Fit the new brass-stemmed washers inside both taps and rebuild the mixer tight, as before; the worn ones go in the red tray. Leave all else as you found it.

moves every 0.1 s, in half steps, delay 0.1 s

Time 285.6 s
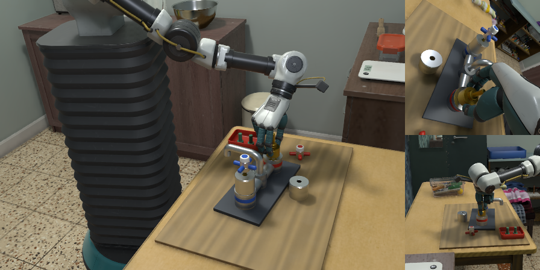C530 R538649484500600501432501426030t514524625i524569626m506568625r490543556l478541551e480584527

R498496501500496500500t500503499i500498499m500498499
R498496501500488500500t499499500i500501500m500501500l500499500
R499496502500464500500t499497500i499503500m500503500
R499496502500440500500t499496500i500505500m500505500
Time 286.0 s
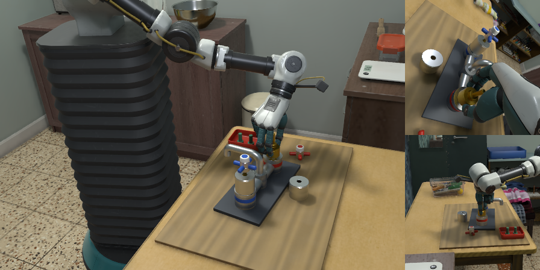C530 R538649484500600501435501424032t515522625i524570626m506569625r490543556l478542551e479585527

R497496503500416500500t500495500i500505500m500506500r500499502l501498502
R497496503500398500500t501497500i500503500m500504500r500498506l501498506
R497498503500390500500t501499500r500498504l501499504
R499496502499390498500r500497504l500500503
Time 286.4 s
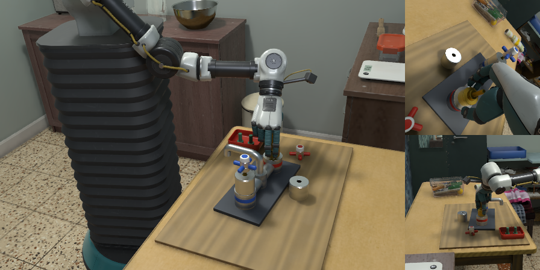C530 R538649484499600501486501401043t514518625i524575626m506575625r490542558l478539553e464599531

R500496500499388498500t500501500r500498504l500500502
R500496500500388500500
R499498502500388500500l501500502
R499498502501388498500r500501501
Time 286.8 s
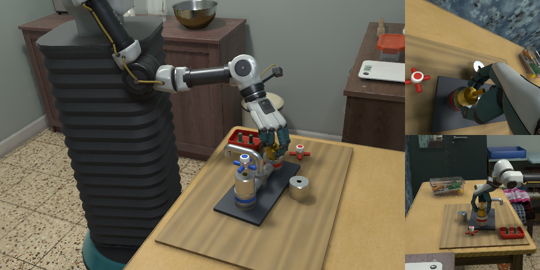C530 R538649484498600500561501421042t515518625i524575626m506575625r490539564l478539557e447608528

R499496502501390498500r500501501l500500502
R499496502502388501500r500501501l500500502
R501496502502390501500r500500501
R501496502502392499500
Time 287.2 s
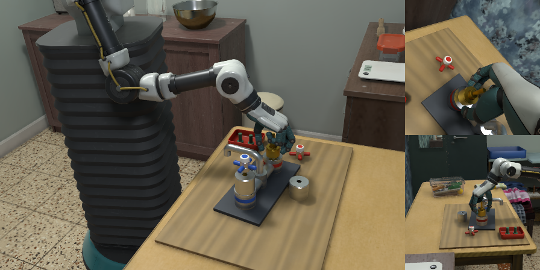C530 R537649484499600498599501489042t515519625i524575626m506575625r490540565l478539559e440608513

R499496502502392499500
R499496502502394501500
R500494500502398501500
R501494502504404501500
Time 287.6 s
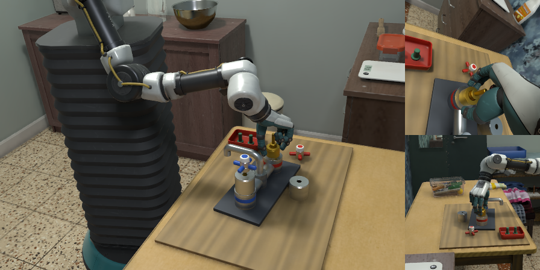C530 R538649484500600498578501562042t515519625i524575626m506575625r490540566l479539560e448600499

R499494502502412501500
R499494504502424501500
R498494501500436500500
R498492501500458500500
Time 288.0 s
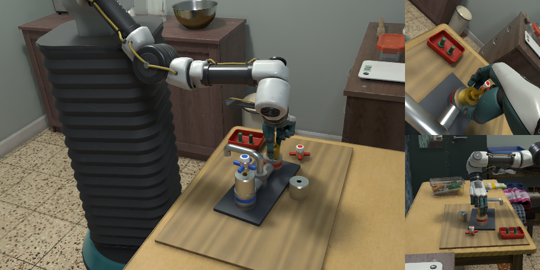C530 R538649484501600500526500596042t515519625i524575626m506575625r490540566l479539560e467587498

hold
hold
hold
hold
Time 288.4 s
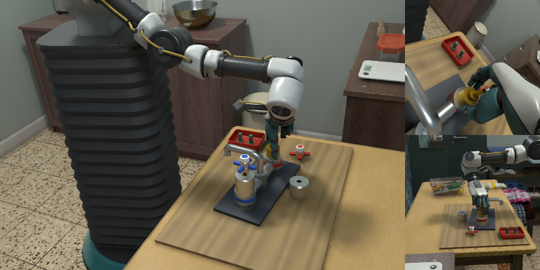C530 R538649484501600500508500600042t515519625i524575626m506575625r490540566l479539560e475579499

hold
hold
R498498506
hold
hold
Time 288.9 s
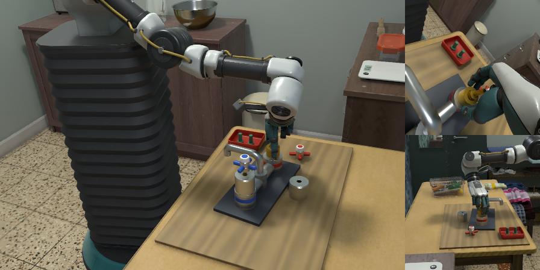C530 R538649484501600500508500600042t515519625i524575626m506575625r490540566l479539560e475579499

hold
Rt500506500i500494500m500495500
R498496501500504500500
R498496501500510500500t500506500i500494500m500495500
R497496503498516499500t500500499i500494500m500495500
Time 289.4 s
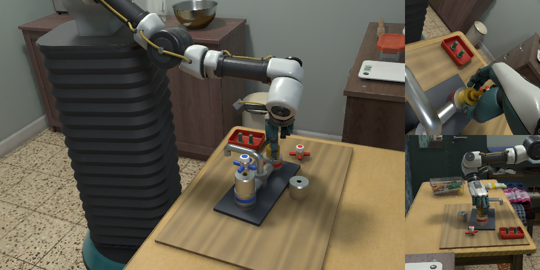C530 R538649484501600500509500600034t515522625i524571626m506572625r490540566l479539560e474580499

R497496503498536499500i500499500m500495500
R497496503500560500500t501502500i500497500m500499500
R496496501500580500500t501509499i499496499m500499499l500500499
R496496501500592500500t502515497i499493498m500497498r500500497l500500497
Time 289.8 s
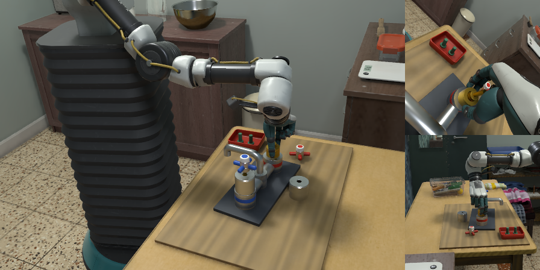C530 R538649484500600499534501594033t514521624i524569626m506568626r490540566l479539560e464589498

R498498501500600500500t502517496i499491497m500493497l501500497
R499498502500604500500r500500497
R499496504501606498500t503514497i499490498r500500497l501501498
R499496504499606498500r500500497l501500498
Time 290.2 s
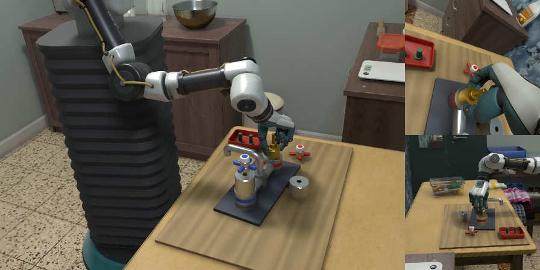C530 R538649484499600499586501550030t513524624i524569626m506569625r490540563l479539557e446601500

R499496504498606499500r500500497l500500498
R499496502498610499500t504514497r500500497l500500498
R498496501498612499500
R497496503498612501500r500501498l500501498
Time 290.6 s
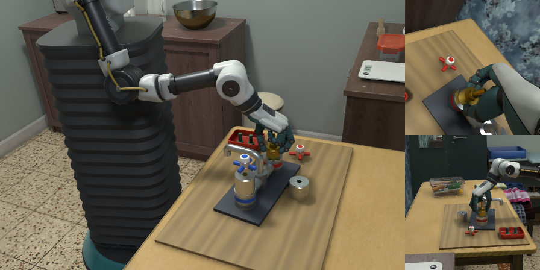C530 R538649484499600500597501475030t514524624i525569626m506569625r491540559l479540554e440608515

R499496504498610501500
R499496504498610501500
R499496504499612502500t501514497i498489497r499501499l500501499
R499496502499612502500
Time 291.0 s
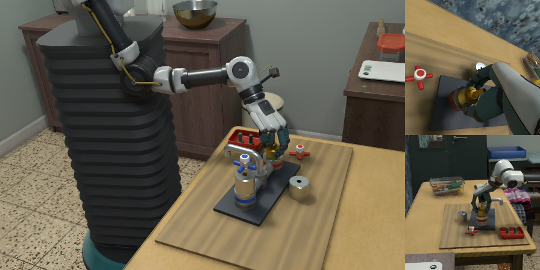C530 R538649484499600501550501414030t516525624i525570626m506569625r491540558l479541552e449607529

R499496502499612502500
R499496504498612501500r500501499
R499496504498604501500
R499496502499588502500
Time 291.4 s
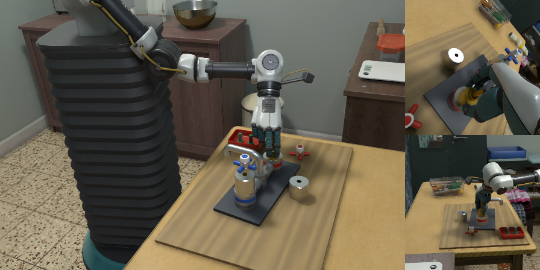C530 R538649484500600501472501404030t515524624i525569626m506569625r490541557l478542552e467596530

R498494501500564500500
R497494503500530500500
R497494503500508500500
hold
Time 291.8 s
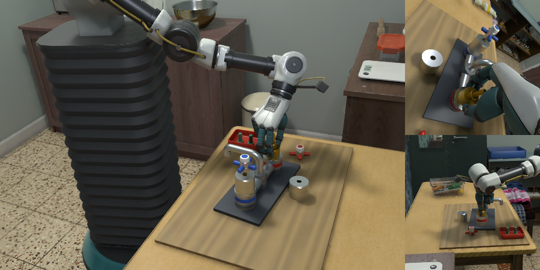C530 R538649484500600501432501426030t514524624i525569626m506569625r490542556l478542551e480584527

hold
R498496501500494500500t501508499i499495499m500497499r500501500
R498496501500484500500t499500500i500499500m500500501r500500499
R498496501500462500500t500498500i500502500m500502500r500499500
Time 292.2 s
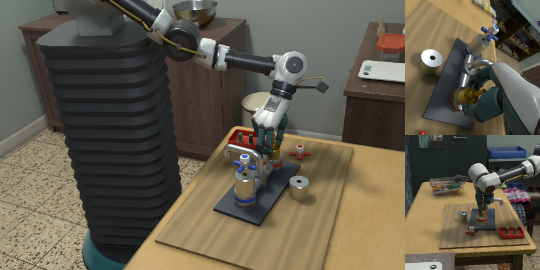C530 R538649484500600501433501426030t515524625i525569626m506569625r490542556l478542551e480584527

R499496504500438500500t500496500i500504500m500504500r500499500
R499496504500418500500t500495499i500507499m500506499r500499502l500499501
R499496502498406499500t500497500i499505500m500505500r500499504l500499504
R498498501498402499500i499502500m500502500r500499507l500499503
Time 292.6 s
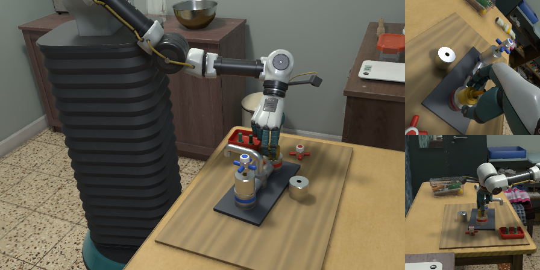C530 R538649484499600502468501405039t515519625i525573626m506573625r490541557l478541552e469595530

R498498501500402500500l501499505
R499496502500402500500
R499496502501402498500r500500502l501499504
R498498501501400498500r500500502l500500502
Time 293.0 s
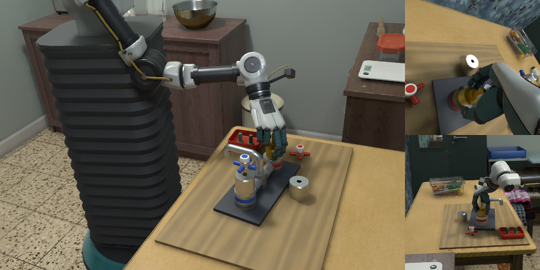C530 R538649484498600501537501407042t515518625i524576626m506575625r490540563l479540557e452605530

R498496501500400500500
R499496502500400500500r500500501l500500501
R499498502501402498500
R499498502500402500500
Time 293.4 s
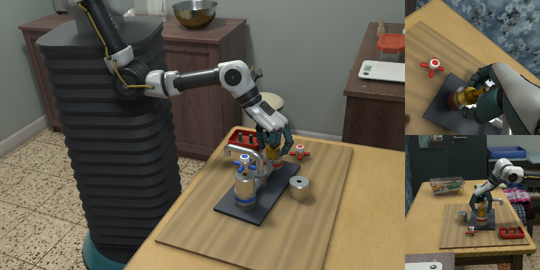C530 R538649484499600499589501455042t515518625i524576626m506575625r490540565l479539559e442609521

R499496502500402500500
R499496502502402501500
R499498502502402501500
R499496502502410501500
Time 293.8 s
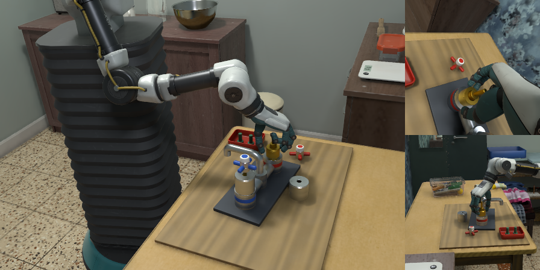C530 R538649484500600498597501523042t515518625i524576626m506575625r490540566l479539560e441605506

R499494502502424501500
R498494501502454501500
R498496501502482501500
hold
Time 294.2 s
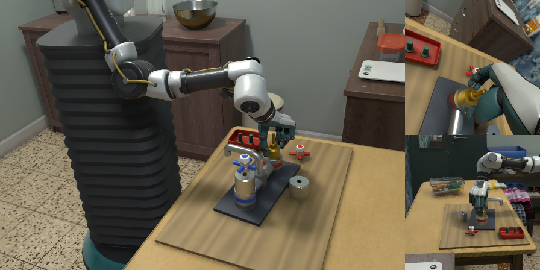C530 R538649484501600499572501569042t515518625i524576626m506575625r490540566l479539560e450598498

hold
hold
R499496502
hold
R499498502
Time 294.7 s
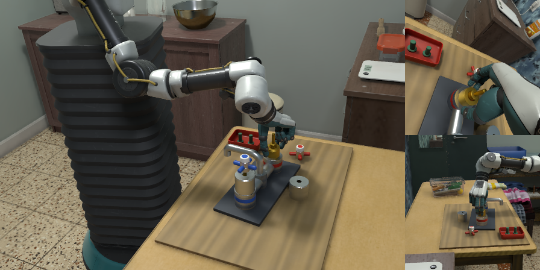C530 R538649484500600499571500570042t515518625i524576626m506575625r490540566l479539560e450598498

R499498502
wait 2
R499496502t500506500i500494500m500495501
hold
Rt500506500i500494500m500495500
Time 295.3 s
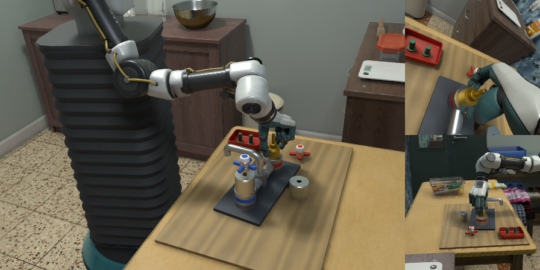C530 R538649484500600499571500570040t515519625i524574626m506574625r490540566l479539560e451598498

Rt500500499i500494500m500494500
Ri500498499m500494499
Rt501510498i499495499m500496498
Rt502528493i498489497m500490496r500501498l500500498
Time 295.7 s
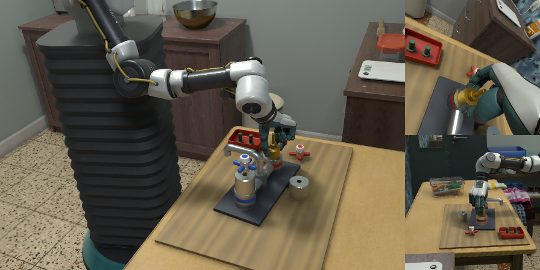C530 R538649484500600499571500570033t515520624i524568626m506568626r490540566l479539560e451598498

Rt504541484i498482494m499484492r500500497
R498494501500516500500t505543482i498479493m499481491l501500497
R499496502500544500500m499480491r500500497
R499496502500572500500t504538484i497480493m499481492r500500497l501501497
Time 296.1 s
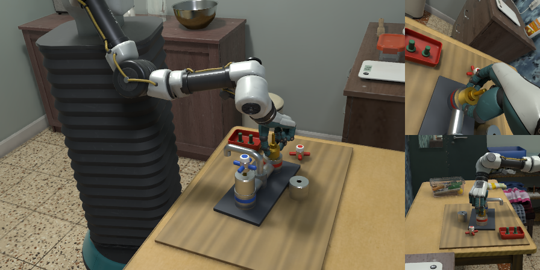C530 R538649484500600499574501567029t515524624i524568625m506568625r490540563l479539557e450598498

R499496504500594500500t503531489i497485495m499485494r500500497
R499496504498604499500t503532489i497484495r500500497l500500498
R499496502498606499500t504536486i497482494m500482493r500500497l500500498
R499496502500606500500t505539483i497479493m500480491l500500498
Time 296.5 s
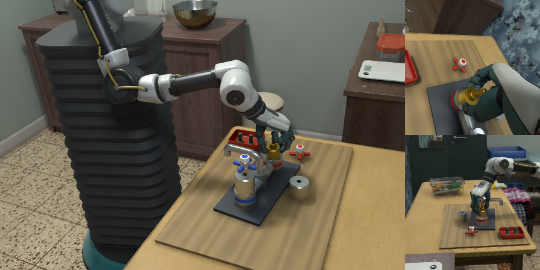C530 R538649484499600499599501512029t515524624i524568625m506568625r491540560l479540554e440606507

R499496502500606500500t505541482r499501498l500501498
R499496502498608501500
R499496502498606501500l500501499
R499496502498596501500t508541482m498479491r500502499l500501499
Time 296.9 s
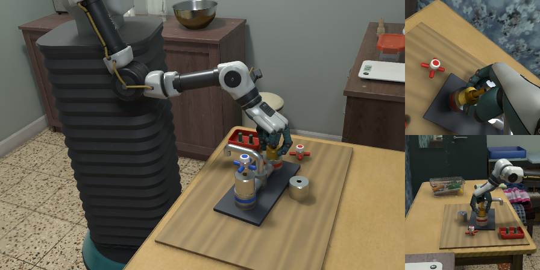C530 R538649484499600500580501440028t513525624i525567625m507569625r490541557l479541552e443609524

R498494501500576500500
R496494501500560500500
R496494499499554502500t516540483i495481493m500478490
R494494500499548502500t520539483r500501500
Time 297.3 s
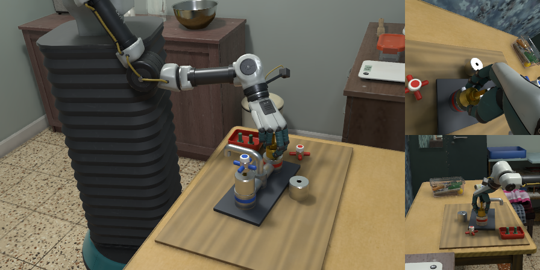C530 R539650484500600501536501407025t504527623i526565625m505569625r490542556l478542551e452605531

R495496503500488500500t523539483m499477490
Rt525540482
hold
R498496501t523540482i495480492
